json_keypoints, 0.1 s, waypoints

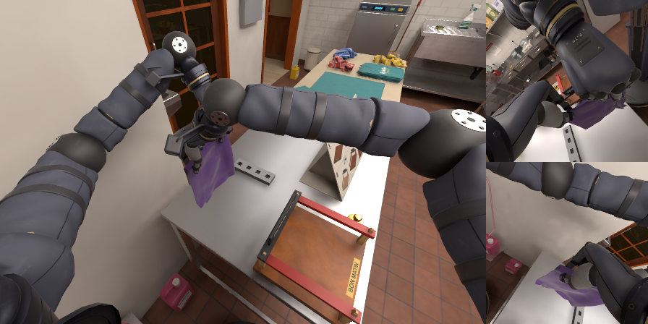R 422 219 344, 0 0 -100, 32 95 0, 0, tips 15 38 125, 16 52 126, 7 45 63, -10 43 56, -22 42 51. L 524 183 365, 0 -1 -100, 32 95 -1, 0, tips 15 -36 126, 17 -50 125, 6 -45 63, -10 -43 56, -22 -42 51. Base. Head 14 45. Camera 129 20 694, 69 17 -71, 24 -97 0
{"right": {"points": [421.6, 219.9, 464.3, 418.3, 209.9, 344.4, 424.7, 228.8, 344.3], "thumb": [15.0, 38.2, 125.1], "index": [16.5, 52.1, 125.8], "middle": [6.6, 44.9, 62.9], "ring": [-10.4, 43.1, 55.6], "little": [-21.9, 41.8, 51.0]}, "left": {"points": [524.4, 183.2, 484.9, 527.0, 192.1, 364.9, 520.7, 173.1, 365.0], "thumb": [14.9, -36.3, 125.5], "index": [16.8, -50.5, 125.2], "middle": [6.4, -45.0, 62.5], "ring": [-10.1, -42.6, 55.7], "little": [-21.9, -41.6, 51.0]}, "base": [0.0, 0.0, 0.000], "head": [0.245, 0.784]}

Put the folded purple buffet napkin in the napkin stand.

{"right": {"points": [421.1, 219.9, 463.8, 418.2, 210.0, 343.9, 424.7, 228.9, 343.8], "thumb": [17.8, 62.7, 115.4], "index": [21.3, 28.5, 115.1], "middle": [6.6, 44.7, 63.0], "ring": [-10.6, 43.4, 55.3], "little": [-21.3, 40.9, 51.3]}, "left": {"points": [524.1, 183.7, 484.6, 526.8, 192.7, 364.5, 520.5, 173.5, 364.6], "thumb": [15.9, -52.6, 120.5], "index": [19.0, -37.4, 120.2], "middle": [6.4, -44.8, 63.2], "ring": [-10.6, -42.1, 55.8], "little": [-21.3, -40.8, 51.3]}, "base": [0.0, 0.0, -0.008], "head": [0.251, 0.779]}
